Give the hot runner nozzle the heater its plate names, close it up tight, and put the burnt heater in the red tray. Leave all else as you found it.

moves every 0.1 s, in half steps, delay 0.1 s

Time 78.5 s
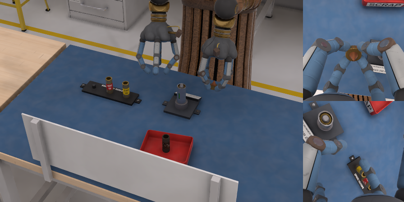C540 R493782631494587451400497507046t500467679i639500664m500533678r360500663e482745766 L545783610487593464417470453027t500524678i524501678m500477677r477500678e603745723

R414494526494518501500r495500496 L415482536527492497500
R402494529492520501500r495500495 L405484541529492497500
R400494527490520501500i506500495e427478540 L409488540527494497500
R402494529490518501500i506500495r496500496e401464537 L430500530525494495500
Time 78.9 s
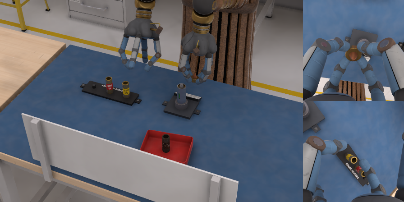C540 R472781636485583447403497523046t500467679i637500665m500533678r358500661e465741775 L525781618490598483419482444027t500524678i524501678m500477678r477500678e588740714

R408492528490518501500r497500497e385450533 L453512521523496491500
R413492524490518501500i505500496r497500497e400450531 L477522511519498490500
R421494523492516501500i505500496e418452527 L496526504515500492500
R441494519494512501500i505500496r497500497e447468520 L506526501509500495500
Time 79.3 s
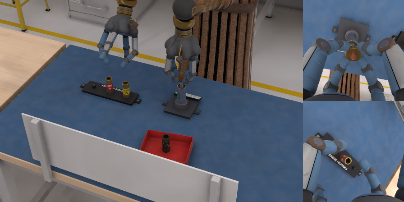C540 R452780642477579443407499536046t500467679i642500661m500533678r359500662e443730783 L518786622499600498420498440027t500524678i524501678m500477678r477500678e579735707

R462494512494508499500i504500496r497500497e480486516 L504520500504500496500
R485496506r497500497 L504512502
R498498504i503500497r497500497
Ri505500496r497500497
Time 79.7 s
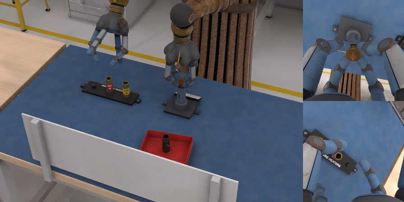C540 R446779643476578442408501539046t500467679i642500661m500533678r361500664e441728786 L519789622500600500420500440027t500524678i524501678m500477678r477500678e578735706

hold
Ri503500497
Rr494500495
R506496501 L504496500
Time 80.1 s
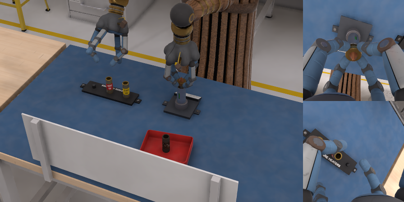C540 R446779643476578442408500539046t500467679i646500657m500533678r363500665e441728786 L519789622500600500420500440027t500524678i524501678m500477678r477500678e578735706

hold
R506498501r495500496
Rr495500496 L504498502
Rr495500496
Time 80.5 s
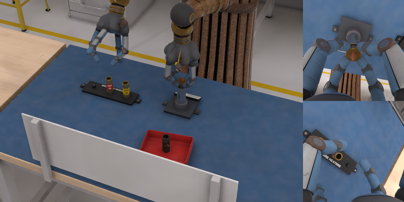C540 R447779643476578442408500539046t500467679i646500657m500533678r358500661e441729786 L519789621500600500420500440027t500524678i524501678m500477678r477500678e578735706

Rr496500496
hold
Rr497500497 L504498504
L503502506
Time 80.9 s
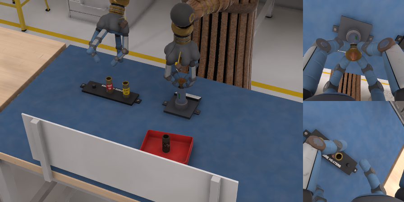C540 R447779643476578442408500539046t500467679i646500657m500533678r357500661e441729786 L519789622500600500420500440027t500524678i524501678m500477678r477500678e578735706

L504504504
Rr496500496 L502506502
L502506500
L504504502500506500500
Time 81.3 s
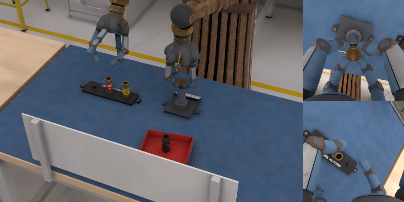C540 R447779643476578442408500539046t500467679i646500657m500533678r357500660e441729786 L519790622500600500420500440027t500524678i524501678m500477678r477500678e579735707

L504502502500522500500
L504502502500540500500
L504502502500558500500i457501468m500540472
L504502502500574500500
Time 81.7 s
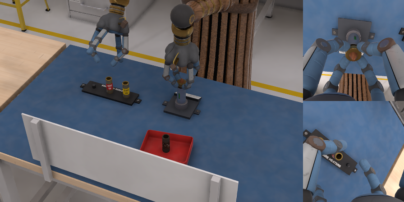C540 R447779643476578442408500539046t500467679i646500657m500533678r357500660e441729786 L519790622500600500406500466027t500524678i524501678m500477678r477500678e580735706

L502502502500588500500
L502502502500598500500
L502502502500600500500
L502502502502600500500
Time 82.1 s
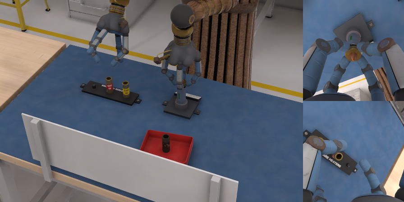C540 R447779643476578442408500539046t500467679i646500657m500533678r357500660e441729785 L519790622500600499404500527027t500524678i524500678m500477678r477500678e582735704

L502502502502598500500
L502502502500598500500
L502502502500596502500
L502502502500596500500
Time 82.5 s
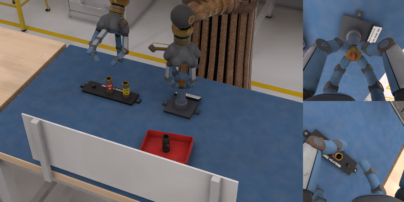C540 R447779643476578442408500539046t500467679i646500657m500533678r357500660e441729786 L519790622500600500448500585027t500523678i524500678m499476678r477500678e584735702

L502502502500596500500
L502502502502596500500
L502502502500596500500
L502502502500596500500
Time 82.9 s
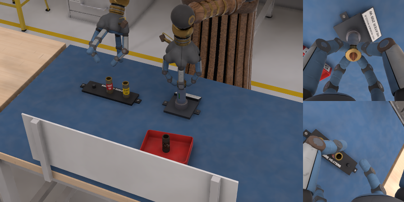C540 R447779643476578442408500539046t500467679i646500657m500533678r357500660e441729786 L519790622500600500519500598027t500524678i524500678m499477678r477500678e587735700

L502502502500598500500
L502502502500600500500
L502502502500600500500
L502502502500600500500
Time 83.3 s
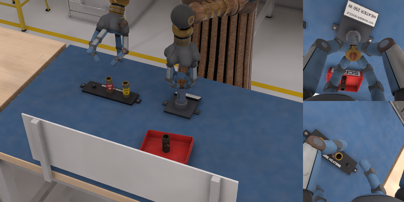C540 R447779643476578442408500539046t500467679i646500657m500533678r357500660e441729786 L519791622500600500586500551027t500524678i524500678m499477678r477500678e590735697

L502502502500600500500
L502502502500600500500t499468478i457503468m501540471
L502502502500602500500
L504502502500602500500
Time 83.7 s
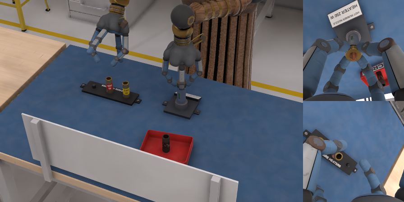C540 R447779643476578442408500539046t500467679i646500657m500533678r357500660e441729786 L519791622500600500597500476027t500524678i524500678m500477678r477500678e593735695

L504502502500600500500
L504502502500600500500
L504502502500600500500e506496487
L504502502500600500500
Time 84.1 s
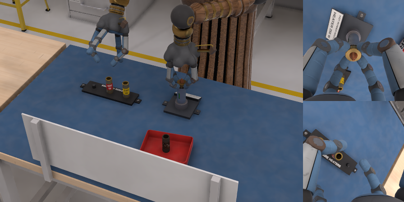C540 R447779643476578442408500539046t500467679i646500657m500533678r357500660e441729786 L519791622500600500553500415027t500524678i524500678m500477678r477500678e595734692

L504502502500600500500
L504502500500602500500
L504502500500602500500
L504502500500600500500
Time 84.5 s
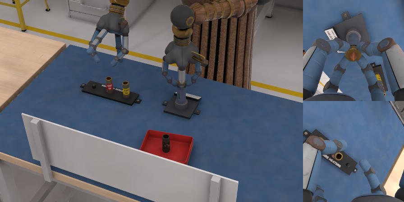C540 R447779643476578442408500539046t500467679i646500657m500533678r357500660e441729786 L519791622500600500479500402027t500524678i524500678m500477678r477500678e598733689

L504502500500600500500
L504502500500574502500
L504502500500532502500
hold
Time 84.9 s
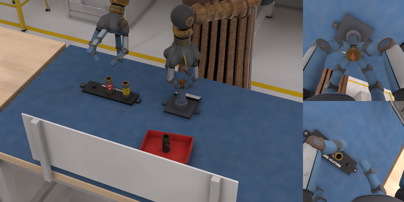C540 R447779643476578442408500539046t500467679i646500657m500533678r357500660e441729786 L519791622500600500433500425027t500524678i524500678m500477678r477500678e600732687

hold
Lt499477486i468503480m501530481r533501478
L502502500500498500500t500493496i490501495m500510495r511500495
L502502500500494500500t500501500i501500500m500499500r499500500e503494488
L504502500500490500500t500501500e506494487
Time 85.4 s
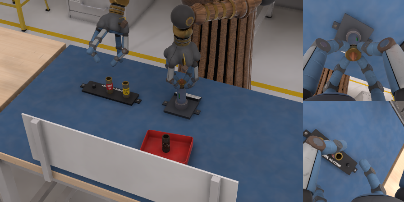C540 R447779643476578442408500539046t500467679i646500657m500533678r357500660e441729786 L519791622500600500434500425030t500525678i526500679m500475678r476500679e601732686

L504502500500476500500t500502500i501500500m500499500r499501500e501496494
L502500500500458500500t500502500i501500500m500499500r499501500
L502498500500432500500t500505500i505500500m500495500r494501500
L504498500500412500500t500505500i506499499m499494499r493501499
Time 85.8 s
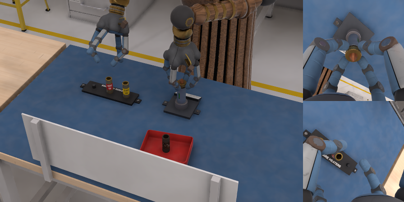C540 R447779643476578442408500539046t500467679i646500657m500533678r357500660e441729786 L519791622500600500455500411035t500528678i527501679m501473679r473500679e601732686

L504498502498404500500i505499500m499494500
L502498502498402500500i502500500m500497500r497500500
L502498502500402500500r500500501
L502498502500402500500
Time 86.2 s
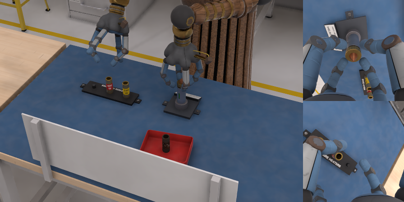C540 R447779643476578442408500539046t500467679i646500657m500533678r357500660e441728786 L519791622500600500536500407045t500532678i532500678m500467678r467500679e597734690

L502498502500402500500
L504498500500404500500
L504498500500404500500i500500501
L502498502500402500500
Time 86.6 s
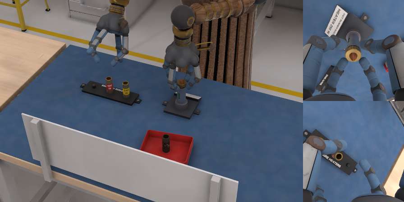C540 R447779643476578442408500539046t500467679i646500657m500533678r357500660e441729786 L519791622500600500586500449045t500532678i532500678m500467678r468500679e595734693

L502498502500402500500
L502498502500404500500
L504498502500404500500
L504500502500402500500
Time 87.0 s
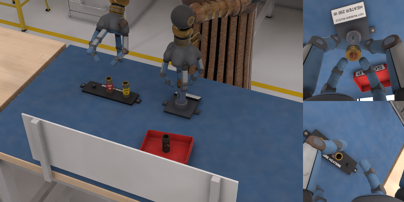C540 R447779643476578442408500539046t500467679i646500657m500533678r357500660e441729786 L519791622500600500598500522045t500532678i532500679m500467678r468500679e592735695

L502500500500402500500
L502498500500404500500
L502496502500404500500
L504498502500402500500
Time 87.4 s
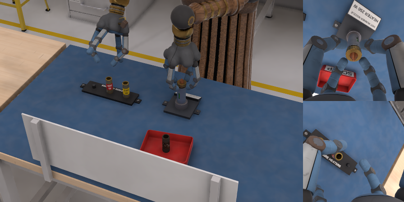C540 R447779643476578442408500539046t500467679i646500657m500533678r357500660e441729786 L519791622500600500556500583045t500532678i532500679m500467678r468500679e589735698

L504498502500402500500
L502498500500402500500
L502498500500402500500
L502498500500404500500
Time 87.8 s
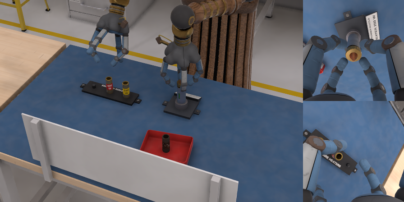C540 R447779643476578442408500539046t500467679i646500657m500533678r357500660e441729786 L519791622500600501473499596045t500532678i532500679m500467678r468500679e586735700

L504498502498404500500
L502498502498402500500
L502498502500402500500
L504496500500404500500
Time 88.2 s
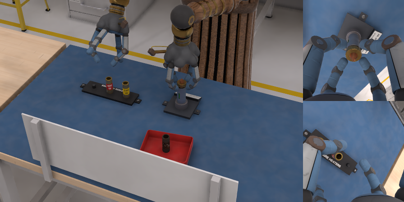C540 R447779643476578442408500539046t500467679i646500657m500533678r357500660e441729786 L519791622500600500420500559045t500532678i532500679m500467678r468500679e584735702

L504498502500430500500
L502498502500470500500
hold
hold
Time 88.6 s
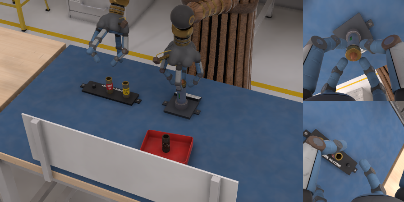C540 R447779643476578442408500539046t500467679i646500657m500533678r357500660e441729786 L519790622500600501402500522045t500532678i532500679m500467678r468500679e582735703

Li499500500r501500500
Lt500496501i494500500m500504501r505500500
Lr506500500
Lt500495500i494500499m500505500r506500499
Lt500494500i494500500m500506500r506500500
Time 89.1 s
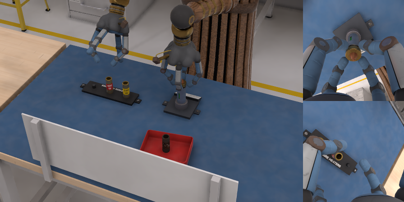C540 R447779643476578442408500539046t500467679i646500657m500533678r357500660e441729786 L519790622500600500403500522037t500528679i527500679m500471679r473500679e582735703

Lt500494500i494500500m500506500r505500500
Lt500497500i500500499m500506500r500499500
Lt500492496i488500494m500511495r512500494
Lt500480488i470500482m500528482r530500482
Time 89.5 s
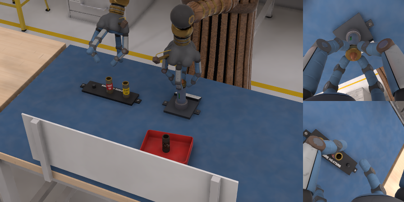C540 R447779643476578442408500539046t500467679i646500657m500533678r357500660e441729786 L519790622500600500403500522031t500525680i526500680m500474680r474500680e582735703

Lt500470480i457500469m500542469r543500469
Lt500468478i455500466m500544466r546500465
L504498502498526502500
L504498500498566502500r545500466
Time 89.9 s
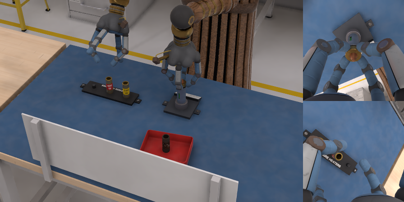C540 R447779643476578442408500539046t500467679i646500657m500533678r357500660e441729786 L519791622500600500403500525027t500523678i523500678m500476679r476500678e582735703

L504498500500592500500
L504498500500598500500
L504498500500598500500
L504498500500600500500
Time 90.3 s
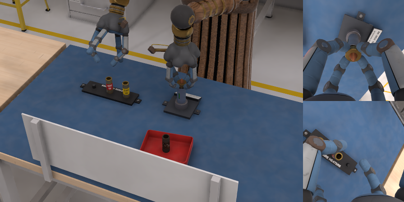C540 R447779643476578442408500539046t500467679i646500657m500533678r357500660e441729786 L519791622500600500441500581027t500523678i523500678m500476678r476500678e585735702

L502498500500600500500
L502498500500598500500
L504498500500598500500
L502498500500598500500
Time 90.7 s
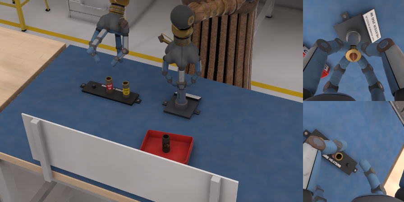C540 R447779643476578442408500539046t500467679i646500657m500533678r357500660e441729786 L519791622500600500514500599027t500523678i523500678m500476678r476500678e587735700

L502498500500598500500
L502498500500598502500
L502498500500598502500
L502498500500600500500
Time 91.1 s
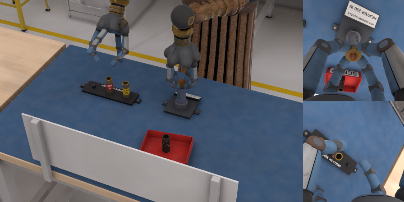C540 R447779643476578442408500539046t500467679i646500657m500533678r357500660e441729786 L519791622500600500579500562027t500523678i523500678m500476678r476500678e590735698

L502498500500600500500
L502498500500598500500
L502498500500598500500
L502498500500598500500
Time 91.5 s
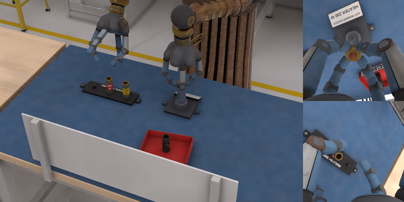C540 R447779643476578442408500539046t500467679i646500657m500533678r357500660e441729786 L519791622500600500599500490027t500523678i523500678m500476678r476500678e592735695

L502498502500598500500
L502498502500600500500
L502498502500600500500
L502498502500598502500
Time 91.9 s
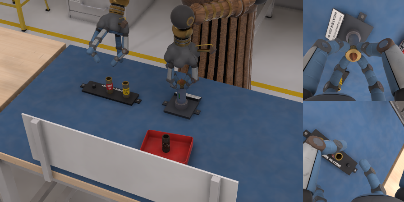C540 R447779643476578442408500539046t500467679i646500657m500533678r357500660e441729786 L519791622500600500557500418027t500523678i523500678m500476678r476500678e596734691

L502498502500598502500
L502498502500598500500
L502498502500598500500
L502498502500598500500
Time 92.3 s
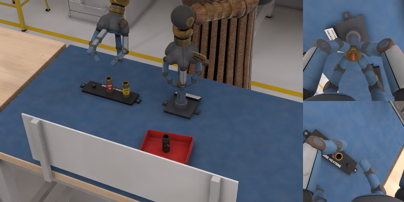C540 R447779643476578442408500539046t500467679i646500657m500533678r357500660e441728786 L519791622500600500484500401027t500523678i523500678m500476678r476500678e599733688

L502498502500600500500
L504498502500584500500i456501467m501544466
L504498502500544500500
hold
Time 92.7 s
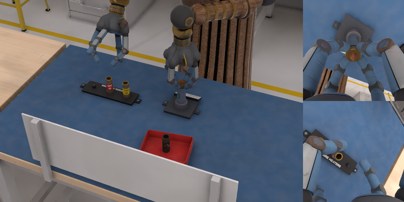C540 R447779643476578442408500539046t500467679i646500657m500533678r357500660e441728786 L519791622500600500432500426027t500523678i524500678m500476678r476500678e602732685

hold
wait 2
Lt500480488i471501482m500529482r529500482
L504498502500498500500t500497499i494500498m500506498r506500498e503494488
L504498502500494500500t500501500i501500500m500499500r499500500e508492485
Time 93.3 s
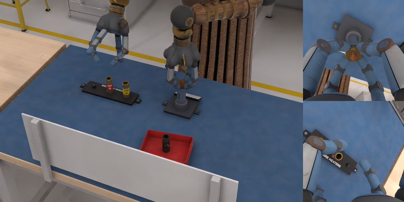C540 R447779643476578442408500539046t500467679i646500657m500533678r357500660e441728786 L519791622500600500432500426027t500523678i524501678m500476679r476500679e602732685

L504498500500488500500t500501500m500499500r499500500e505494489
L502500502500476502500t500501499i501499499m500498499r499500499
L502500502500458500500t500501499i502499499m500498499r499500499
L502498502500432500500t500506499i507499499m499494499r494500499
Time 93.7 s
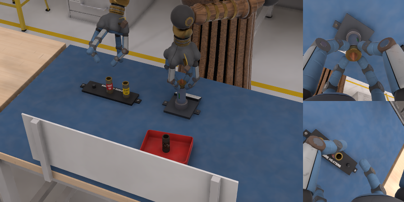C540 R447779643476578442408500539046t500467679i646500657m500533678r357500660e441729786 L519791622500600500444500417033t500526679i526501679m501473679r474500679e602731684

L502498502500410500500t500507500i507499500m499494500r493501500
L504498502500400500500t500505500m499496500r495500500
L504498500500398500500i501500501m500499501
L502500500500400500500
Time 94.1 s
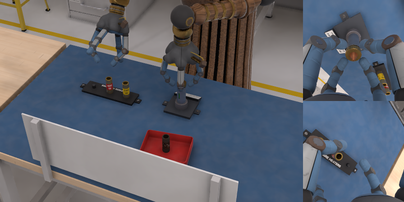C540 R447779643476578442408500539046t500467679i646500657m500533678r357500660e441729786 L519791622500600500501500400045t500533678i533500678m500468678r468500679e600733687

L502500500500402500500t500499500
L502498502500402500500
L502498502498404500500
L504498502500404500500
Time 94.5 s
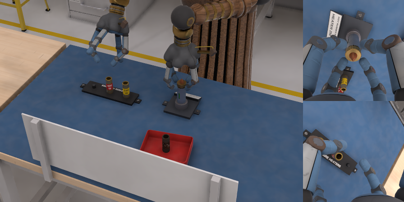C540 R447779643476578442408500539046t500467679i646500657m500533678r357500660e441729786 L519791622500600500571501429044t500532678i532500679m500468679r467500678e596734691

L504498502500404500500
L502498502500404500500
L502498500500402500500
L504498500500402500500
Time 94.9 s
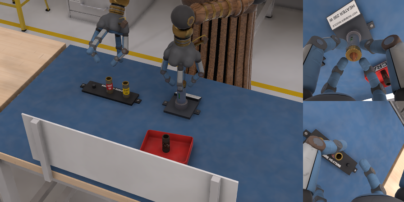C540 R447779643476578442408500539046t500467679i646500657m500533678r357500660e441729786 L519791622500600500600500496044t500532678i532500679m500468679r467500678e594735694

L504500502500404500500
L502500502500404500500
L502498502500404500500
L502498502500404500500
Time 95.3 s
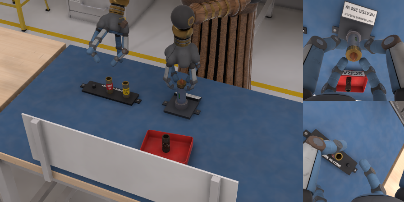C540 R447779643476578442408500539046t500467679i646500657m500533678r357500660e441729786 L519791622500600500575500566044t500532678i532500679m500468679r467500678e591735697

L504498502500404500500
L504498500500404500500
L502498500500404500500
L502498502500402500500
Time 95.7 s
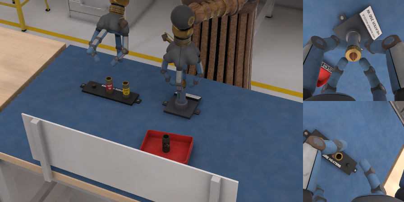C540 R447779643476578442408500539046t500467679i646500657m500533678r357500660e441729786 L519791622500600500501500600044t500532678i532500679m500468679r467500678e587735699

L502498502500402500500
L502498502498404500500
L502498500498404500500
L504498502500404502500
